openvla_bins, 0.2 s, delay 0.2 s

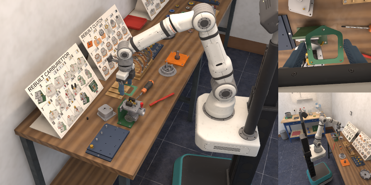R -66 -25 1708, -1 75 67, 42 -60 68, 76. Base. Camera 2119, 0 -75 -66

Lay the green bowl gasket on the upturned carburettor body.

133 142 121 128 128 128 175 128 128 128
